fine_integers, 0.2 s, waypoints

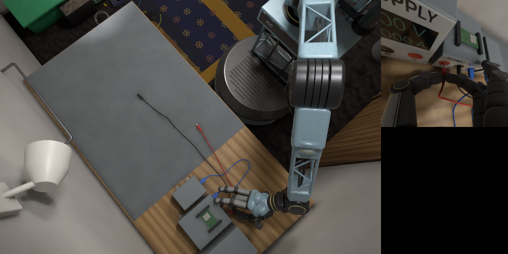R 777 398 50, 65 -32 -69, 0 -91 42, 4, tips 0 -16 159, 30 94 177, 0 11 161, -30 94 177. Camera 831 188 1207, -13 -14 -98, -74 67 0
77695,39823,4954,25599,2006,9496,351,0,-1579,15896,3034,9382,17684,0,1102,16122,-3034,9406,17690

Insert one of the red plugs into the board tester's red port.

78064,39798,5038,25603,2059,9518,0,0,-277,14927,3034,9331,17693,0,-814,14901,-3034,9311,17704
